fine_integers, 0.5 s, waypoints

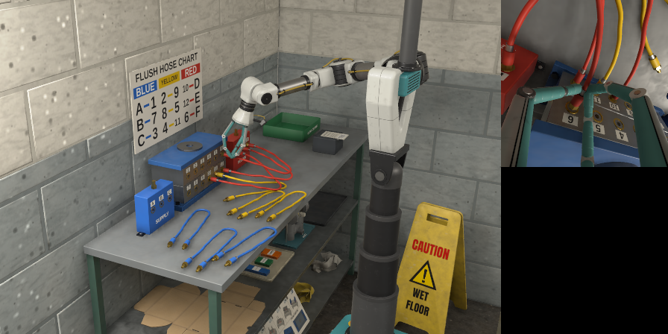R 677 -64 124, 26 16 -95, -11 98 14, 5, tips 0 -11 198, 8 5 197, 2 6 194. Base. Camera -650 1847 1027, 50 -78 -38, -84 -54 1
67730,-6447,12386,-1277,28630,2215,503,0,-1070,19816,789,528,19718,195,626,19431,0,0,0

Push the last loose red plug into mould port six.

69508,-6248,12786,-1278,28491,2232,5571,0,2743,17917,-3381,-1916,17101,3239,-1814,17202,32,29,1
